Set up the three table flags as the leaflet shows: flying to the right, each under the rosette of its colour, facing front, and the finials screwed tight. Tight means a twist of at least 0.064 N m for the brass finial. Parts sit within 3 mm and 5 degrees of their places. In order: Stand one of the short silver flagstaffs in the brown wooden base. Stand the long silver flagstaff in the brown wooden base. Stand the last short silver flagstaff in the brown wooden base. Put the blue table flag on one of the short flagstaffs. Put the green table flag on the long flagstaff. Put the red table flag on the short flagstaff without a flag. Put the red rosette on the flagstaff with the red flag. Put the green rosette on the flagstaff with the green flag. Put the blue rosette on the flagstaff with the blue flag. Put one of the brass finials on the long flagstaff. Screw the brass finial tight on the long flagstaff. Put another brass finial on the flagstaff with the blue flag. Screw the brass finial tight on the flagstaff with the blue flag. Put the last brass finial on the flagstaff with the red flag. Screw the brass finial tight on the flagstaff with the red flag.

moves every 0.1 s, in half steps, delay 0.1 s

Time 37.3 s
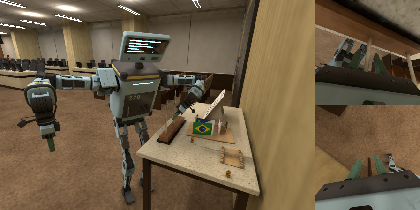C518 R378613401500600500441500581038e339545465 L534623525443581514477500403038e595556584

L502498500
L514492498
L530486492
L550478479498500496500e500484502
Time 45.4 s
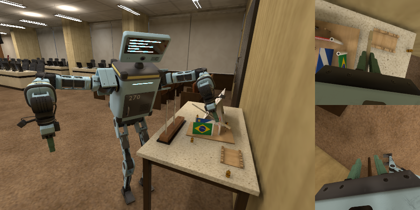C518 R378613401500600500441500581038e339545465 L601605478539591485464500407011e590539561

Re500500500 L453436593516496532500e509482572
L451448595514496534500e507492574
L449468599514496534500e507506576
L449488603514496534500e505514578
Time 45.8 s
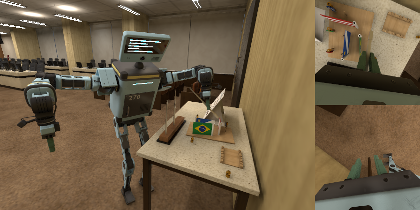C518 R378613401500600500441500581038e339545465 L589591501512599495467499406011e593536582

L449508605514498534500e503524580
L447526607514498534500e499532582
L447534607514496534500
L445538609514496536500
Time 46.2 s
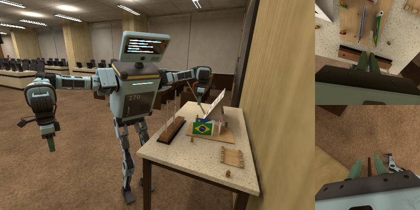C518 R378613401500600500441500581038e339545465 L578592520491600502468499405011e593540595

L445538609514496536500
L447536611514496536500
L447534609514496534500
L447534603512498532500
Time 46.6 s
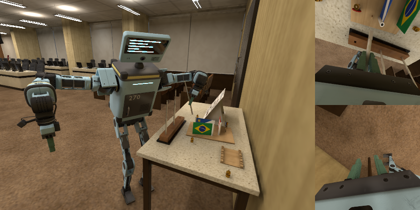C518 R378613401500600500441500581038e339545465 L566600544466593510471500404011e589551615

L451532595510498530500
L465522572508498524500
L477514546506498516500e474522536
L490506520e486516516
